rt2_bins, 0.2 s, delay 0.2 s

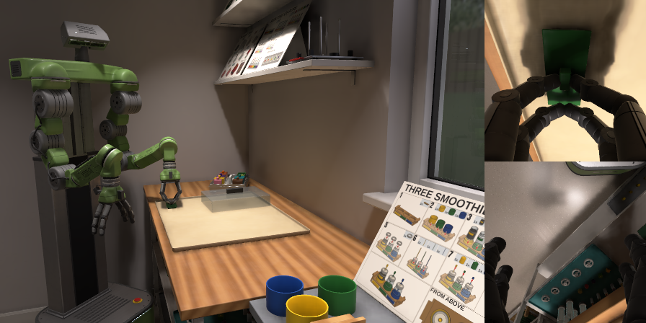R 400 -229 37, 0 0 -100, 0 100 0, 126, tips 18 -74 147, 18 74 147, -18 74 147, -18 -74 147. L 372 145 32, 14 -16 -98, 74 67 0, 7, tips 18 11 146, 18 -12 146, -18 -6 144, -18 5 144. Base. Camera 1421 -1184 480, -45 88 -16, 89 45 -1

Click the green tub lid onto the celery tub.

0 128 128 128 128 128 128 0 128 128 128 128 128 128 128 128 128 128 128 128 128 128 134 128 128 128 255 128 128 128 128 128 128 128 128 128 128 128 128 128 128 128
